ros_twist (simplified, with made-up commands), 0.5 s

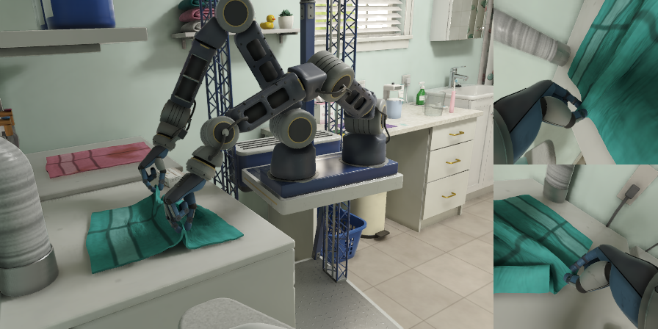R 196 -557 50, 34 9 -94, 3 -100 -8, 0, tips 14 32 103, 14 48 103, 5 38 53, -8 36 47. L 462 -545 51, 21 0 -98, -4 100 0, 0, tips 13 -33 103, 14 -49 104, 5 -37 53, -8 -36 47. Camera 1203 -679 427, -89 34 -31, 38 93 -5

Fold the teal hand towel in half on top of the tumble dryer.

right_twist: {linear: {x: -0.007, y: 0.192, z: 0.170}, angular: {x: 0.39, y: 0.02, z: 0.00}}
right_gripper: {position: 0.000}
right_thumb: {thumb_x: 0.000, thumb_y: 0.003, thumb_z: 0.000}
right_index: {index_x: 0.000, index_y: 0.000, index_z: 0.000}
right_middle: {middle_x: 0.000, middle_y: 0.000, middle_z: 0.000}
right_ring: {ring_x: 0.000, ring_y: 0.000, ring_z: 0.000}
left_twist: {linear: {x: -0.007, y: 0.193, z: 0.166}, angular: {x: 0.00, y: 0.00, z: 0.00}}
left_gripper: {position: 0.000}
left_thumb: {thumb_x: 0.002, thumb_y: -0.003, thumb_z: 0.001}
left_index: {index_x: 0.002, index_y: 0.003, index_z: 0.000}
left_middle: {middle_x: 0.000, middle_y: 0.000, middle_z: 0.000}
left_ring: {ring_x: 0.000, ring_y: 0.000, ring_z: 0.000}
